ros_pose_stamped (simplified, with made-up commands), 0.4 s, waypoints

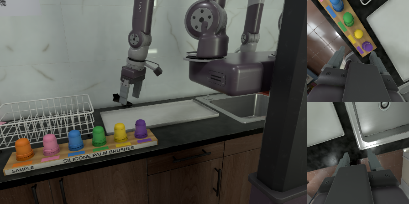R 333 -217 199, 12 -2 -99, -10 -99 0, 56. L 264 381 217, 18 17 -97, 68 -73 0, 79. Base. Camera -492 554 451, 89 -32 -31, -34 -94 -2
right_pose: {position: {x: 0.3326, y: -0.2169, z: 0.1992}, orientation: {x: 0.997, y: -0.052, z: 0.063, w: 0.005}}
right_gripper: {position: 0.0558}
left_pose: {position: {x: 0.2636, y: 0.3809, z: 0.2167}, orientation: {x: -0.923, y: -0.365, z: -0.118, w: 0.045}}
left_gripper: {position: 0.0790}
base: {forward: 0.0000, left: 0.0000, turn_left: 0.000}

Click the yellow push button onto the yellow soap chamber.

finished: true
